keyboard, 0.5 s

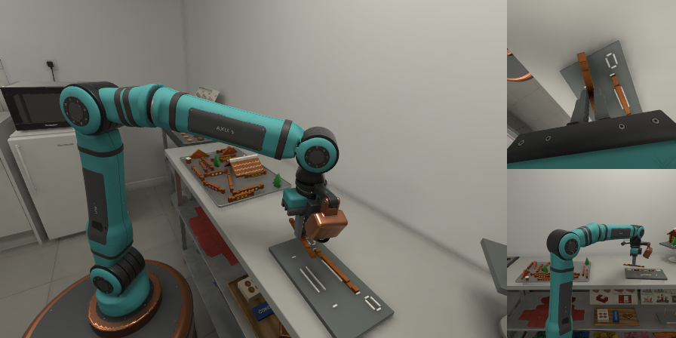R 143 383 457, 0 100 1, 97 0 24, 11. Camera 473, 2 42 91, 100 -5 0

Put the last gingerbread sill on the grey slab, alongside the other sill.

> d12 f37 s54 q10 x11
